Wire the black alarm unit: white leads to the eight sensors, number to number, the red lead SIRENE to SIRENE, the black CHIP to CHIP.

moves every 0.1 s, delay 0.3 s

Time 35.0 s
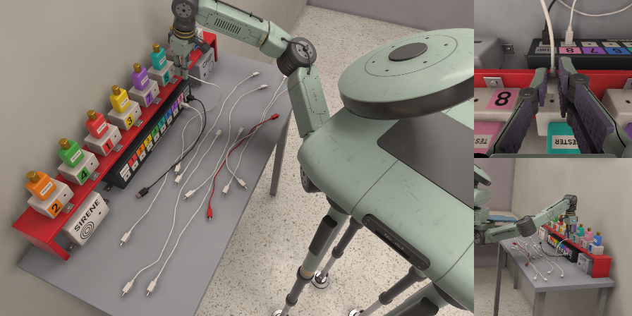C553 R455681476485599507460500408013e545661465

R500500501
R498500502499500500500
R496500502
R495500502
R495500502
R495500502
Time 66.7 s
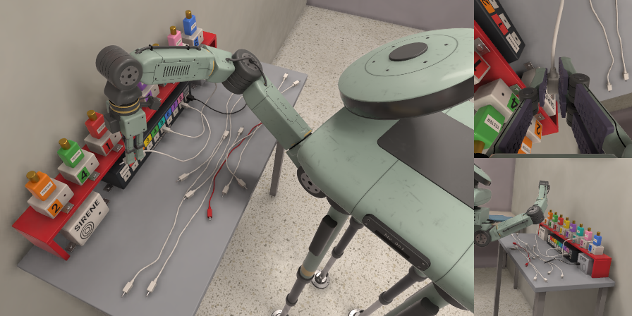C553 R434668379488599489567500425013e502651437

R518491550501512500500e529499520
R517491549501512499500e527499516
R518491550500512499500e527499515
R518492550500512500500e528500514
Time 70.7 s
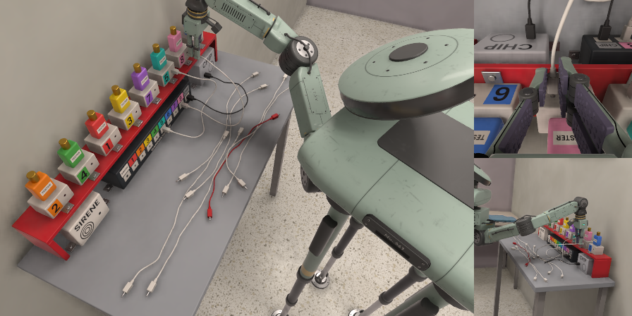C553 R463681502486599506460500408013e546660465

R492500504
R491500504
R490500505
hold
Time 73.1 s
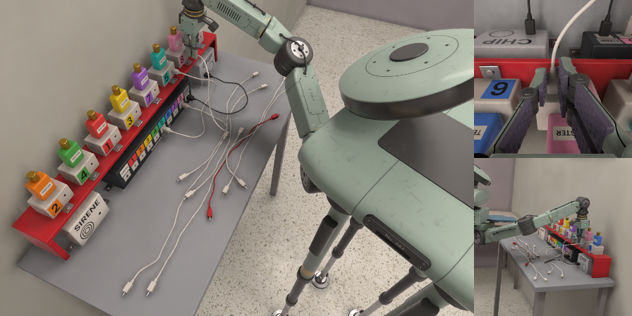C553 R461681503487599506460500408013e542660464

R501499499
R506494498
R513489495500501500500e512492499
R521490491500508500500e523491500
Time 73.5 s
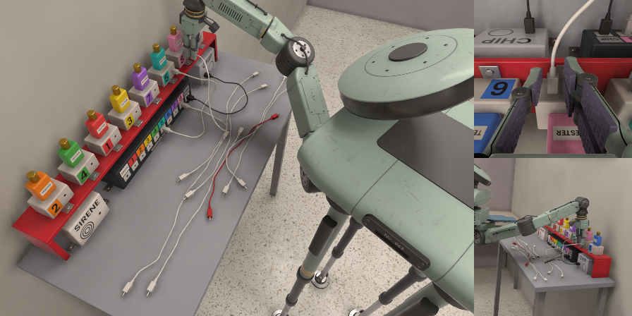C553 R461681503485599506460500408025e544660465

R526494489500515500500e530493501
R529497489500518500500
R530499488500519500500
R531500488499520499500
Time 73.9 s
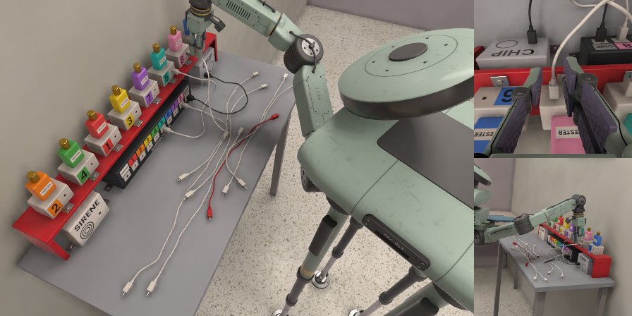C553 R468677500486599508453500412025e550657465

R531500490499520499500e530495496
R531502491499519500500e530494494
R530502491499519500500
R530502492499519500500
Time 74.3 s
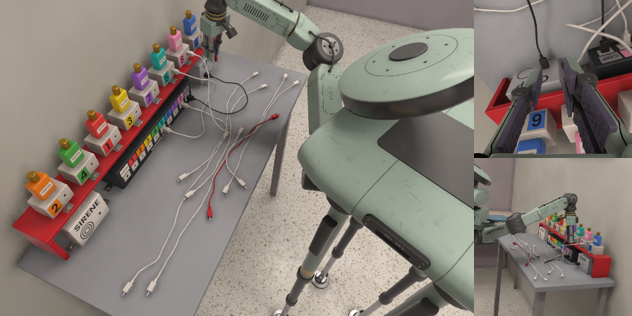C553 R481677495489599512429500429025e564656465

R530503492500519499500
R531504492500519499500
R530503492499519500500e527495489
R530503492499519500500e527494488
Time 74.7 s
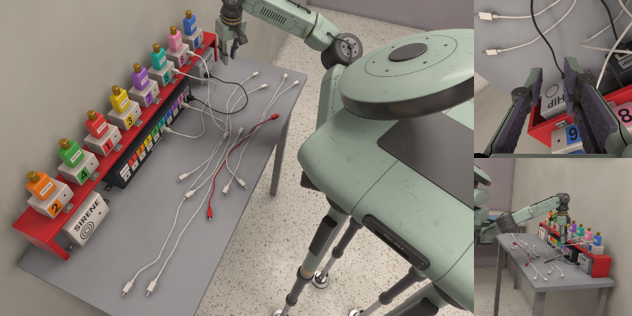C553 R494678491492599514412500452025e577654462

R531503492500519499500e526495487
R531503491499518500500e524497487
R531503493499519500500e523503490
R530502497500519500500e519508495
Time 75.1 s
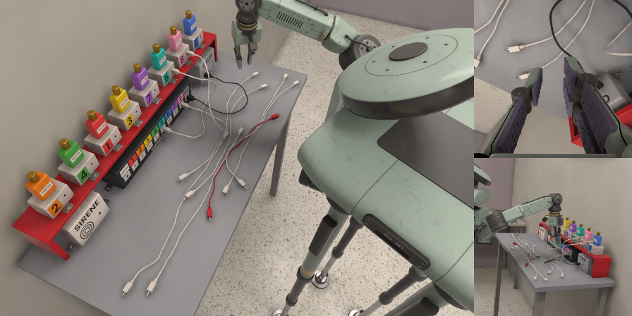C553 R507680488497599516402500480025e590652457

R529503503500519499500e516509496
R522503515499519499500e508503497
R513502525499519500500
R505502530500519500500
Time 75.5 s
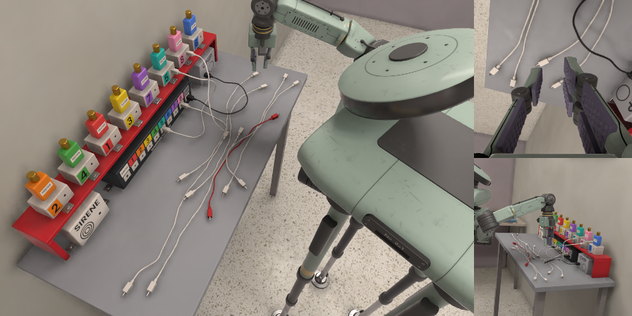C553 R521681486501599517400499508025e600654453

R500504531500519500500
R496509530500519500500
R493514527501519499500
R491518523501519499500e483500508
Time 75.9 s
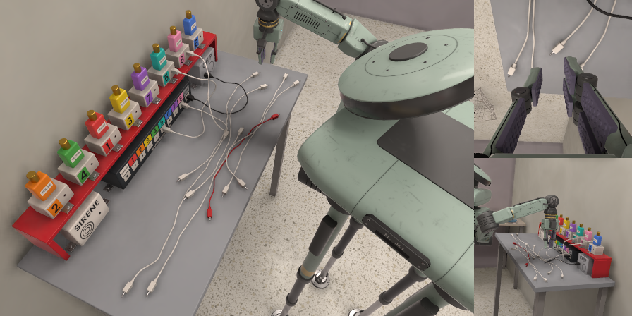C553 R526682496506599515407500536025e601654453

R490522519501519500500e485502508
R489524517501519500500
R488525516501518501526
R488525514500518501500
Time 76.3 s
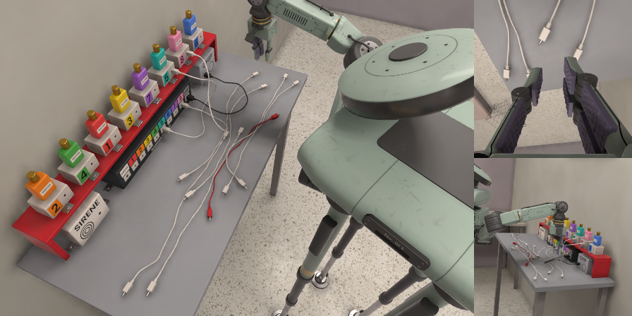C553 R523688507510599512422501562025e593654457

R489525515500518500500
R489523514501513500500
R490520512501508500500e489507506
R495511507
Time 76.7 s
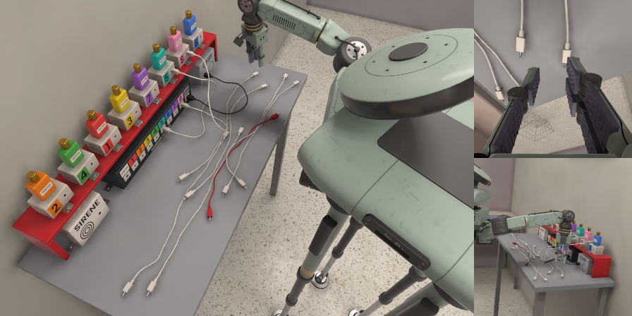C553 R518699514513599508442501582035e586658462

hold
R500500500
hold
R500501500500500500474
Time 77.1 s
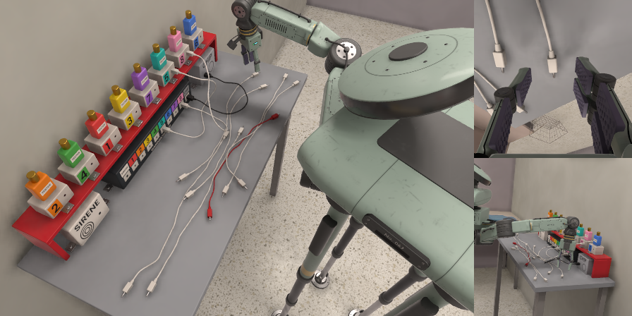C553 R515706518514599507451501587051e580661465

R500506499500497501500
R500513498500495501500
R501519499500494501500
R500522499500495500500
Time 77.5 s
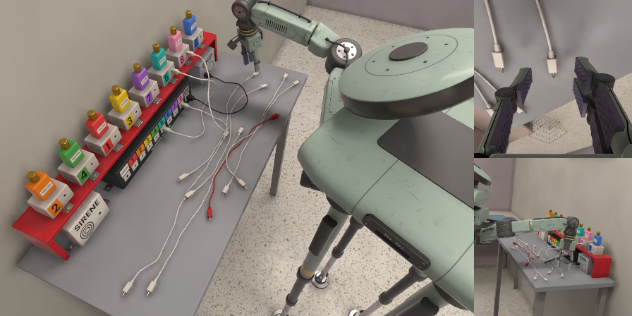C553 R515707518514599508451500587047e581661465

R500519499500497500500
R500514499
R500507500e500500500
hold
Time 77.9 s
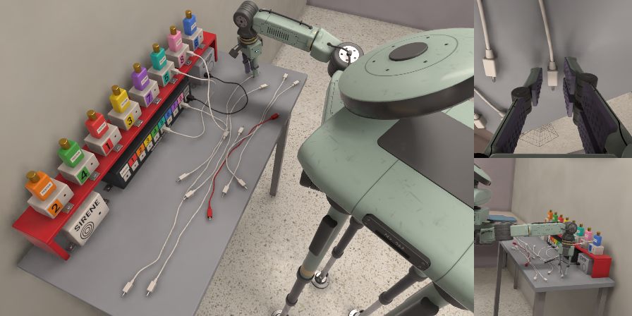C553 R515715518513599509444500583025e584665465

hold
R500500500500500500475
hold
hold
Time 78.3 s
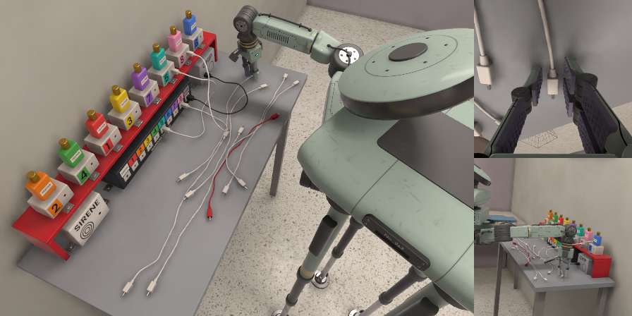C553 R515718518512599509443500582025e584666466

hold
hold
hold
hold
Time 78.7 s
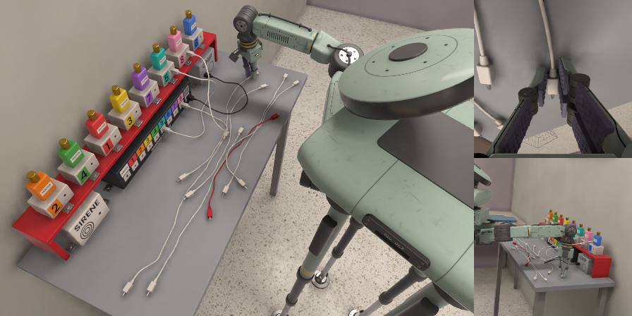C553 R515718518512599509443500582013e584666466

hold
R501491500500499500500
R500484500500496500500
R500482500499490500500
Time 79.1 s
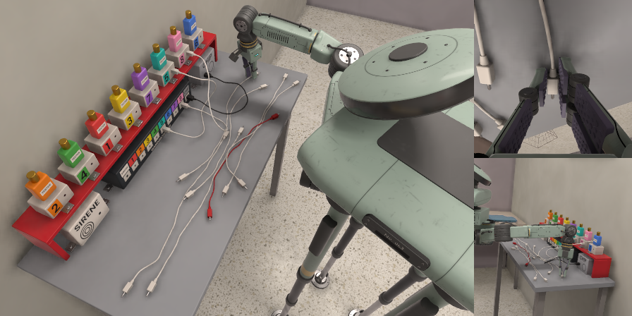C553 R515718518512599509443500582013e584666466

R499485500499484499500
R498486501499481499500
R497487501499481499500e498494498
R495487500499481499500
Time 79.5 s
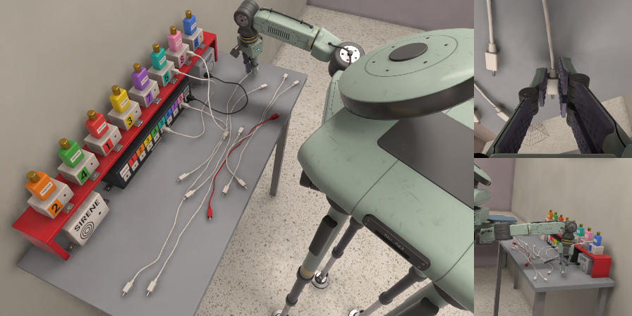C553 R515711518511599510435500576013e584665465

R494487500500481499500
R493487501500481499500
R492488501499481499500
R492489500499481498500
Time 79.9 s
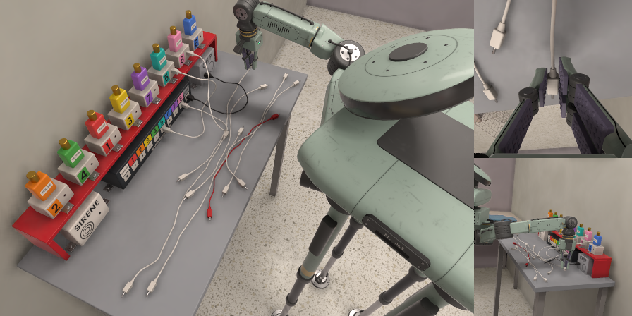C553 R513706518510599511416502554013e583663465

R491489500500481498500e493495500
R491488501500481499500e494494499
R491489501500481499500
R490490501500480499500
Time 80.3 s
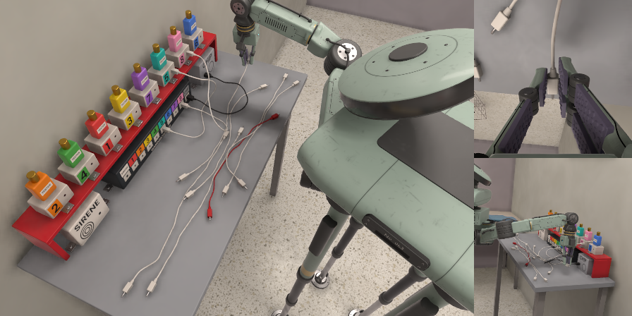C553 R510701518509599513404505527013e580662465

R490490501500481499500
R491490501500481499500
R490490500500481499500
R490490501501481499500e493495499
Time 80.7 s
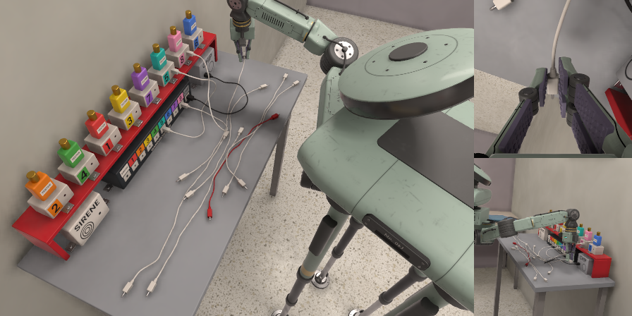C553 R506696519506599515400506498013e577660465

R490490501501481499500
R490489500501481498500
R490490501501481498500
R489490501500481499500
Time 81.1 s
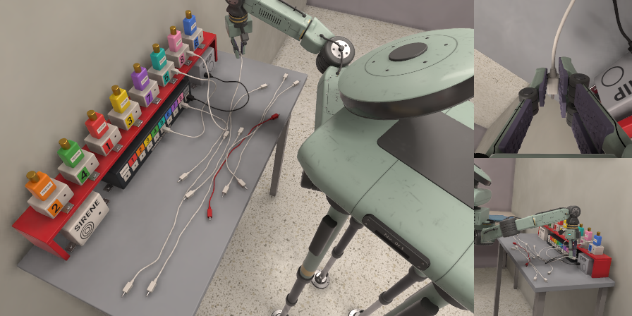C553 R501691519503599517405508470013e574660465

R489491501500481499500
R489491501501481499500e492496499
R488491501501481499500
R488491502501481499500
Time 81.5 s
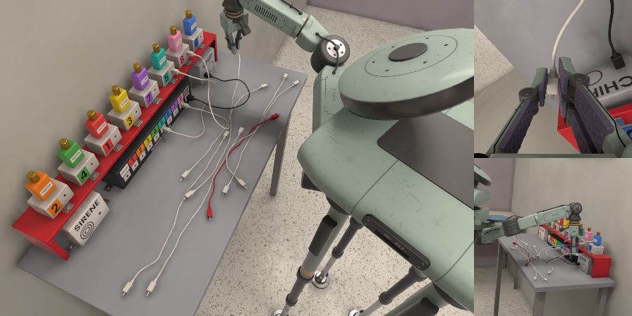C553 R497687519500598518418510444013e570659466

R488493502501481500500
R487495502501481500500
R486495504502482499500
R479497506501486499500
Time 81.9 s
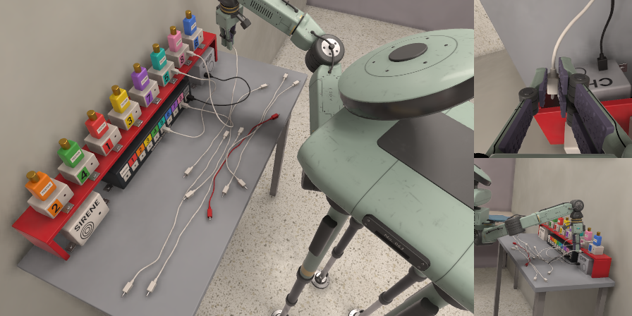C553 R492683520496598518438512423013e566658465

R473499509501491500500e471498499
R474500510501496500500e470497497
R479499508
R488500505
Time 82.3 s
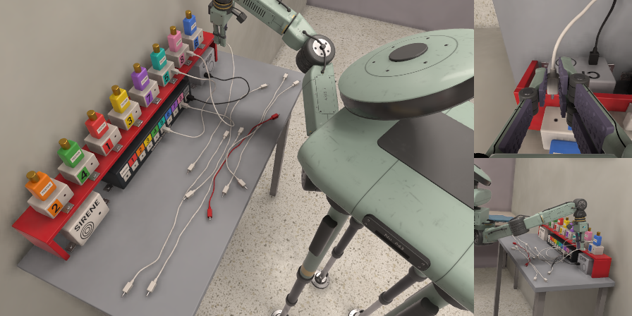C553 R484681522492598518458513410013e559659466

hold
hold
hold
hold
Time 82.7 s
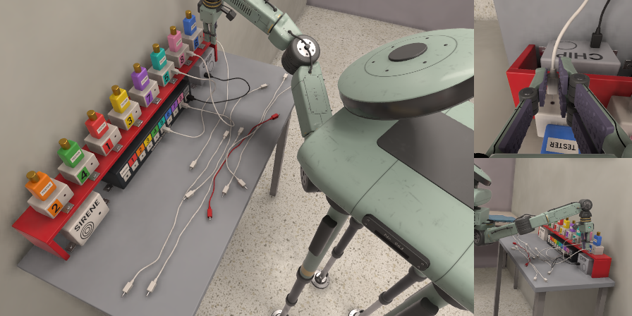C553 R476681525492598519460514410013e548658465

R498500501500499500500
R496500502
R495500502
R496500502500499501500
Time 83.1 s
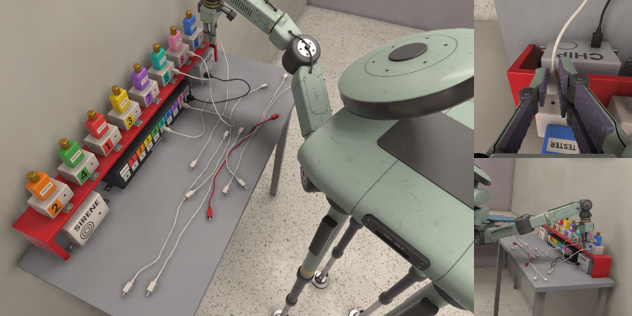C553 R476681525492598519460514410013e548658465

R496500502
R496500502
R495500502
R494500502
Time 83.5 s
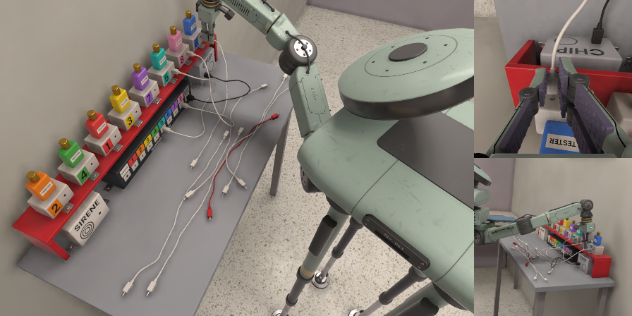C553 R474681526491598518461514409013e546658465

R494500503
R494500503
R493500503
R491500504
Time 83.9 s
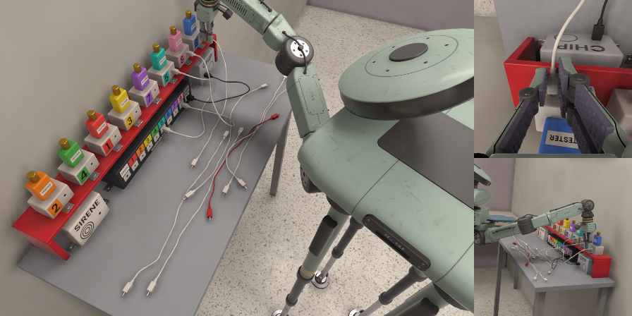C553 R473681526491598518461513409013e543659464

R490500504
R490500504
hold
hold
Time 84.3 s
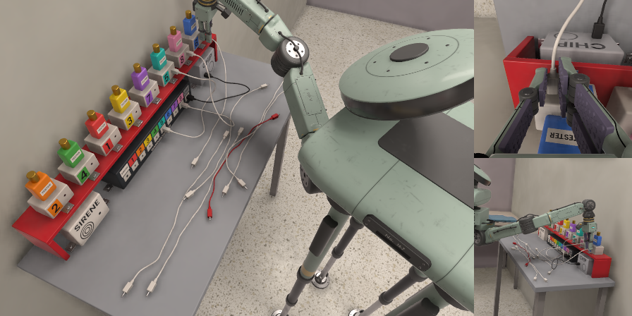C553 R472681527492598517461513409013e539659463

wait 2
R496501502
R499501500501500502512
R500500500
hold
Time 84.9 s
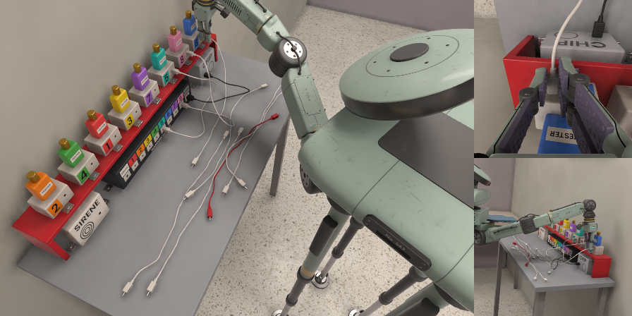C553 R471681527493598517461513409013e537659463

R500500500
R501499499
R506494497
R514489494500499500500
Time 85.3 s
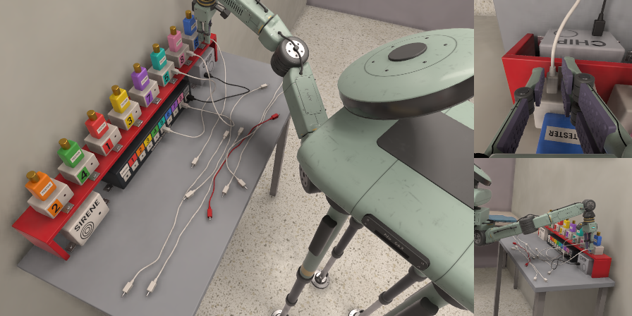C553 R471681527491598518461513409024e540659463

R527490488500494500500e538494504
R537494481499487501500e555497506
R539498472498483501500e560503504
R536502462498481500500e558507502
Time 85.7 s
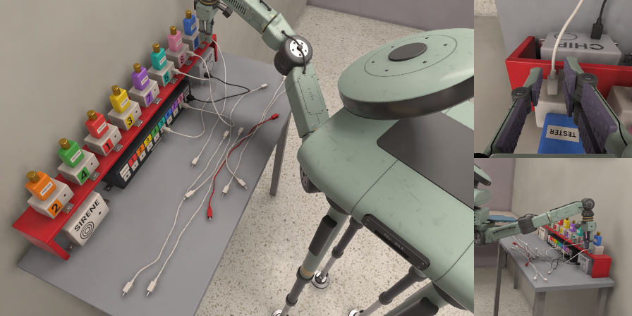C553 R474679526491598518462513409025e543658464

R529506454497480500500e551509499
R522508451497481500500e541511498
R515509449497480500500e532512498
R508509447497480500500e523511499
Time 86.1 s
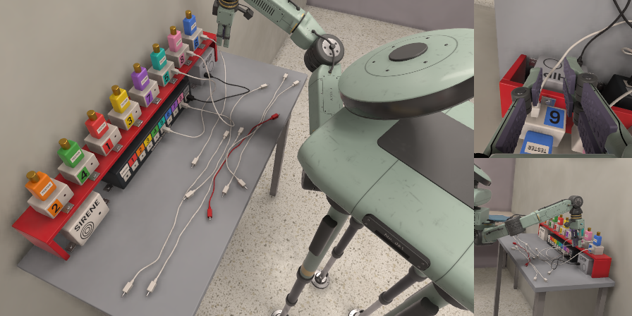C553 R490678514487598515483513402025e569658465

R497509447497481499500e509510502
R487508447497480499500e497508504
R481508449497480499500e488505505
R479508450497481499500e483504506
